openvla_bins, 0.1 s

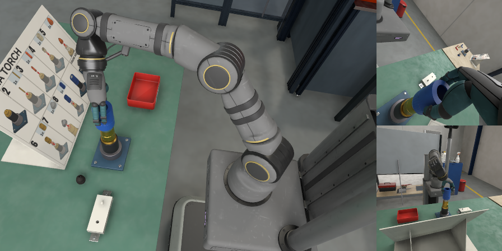R -221 -36 715, -12 56 82, 9 83 -55, 46, tips 13 10 105, 17 69 105, 3 69 105. Base. Camera 815, 12 -56 -82

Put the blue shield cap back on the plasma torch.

127 133 135 131 115 109 98 128 128 128 128 128 128 128 128 128 128 128 128
